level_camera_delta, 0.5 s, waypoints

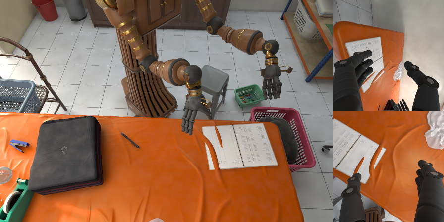R 148 855 475, 17 83 -53, -79 -21 -58, 126, tips 0 -75 145, 23 74 147, 0 74 147, -23 74 147. L 522 832 617, 7 53 -85, -10 -84 -53, 74, tips 0 47 145, 23 -45 146, 0 -45 146, -23 -45 146. Camera 1878, 0 84 54, 100 0 0

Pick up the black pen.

R500476500501500498500t500500501i500500500m500500500r500500500 L500476500500500500501t500499500i500500500m500500500r500500500
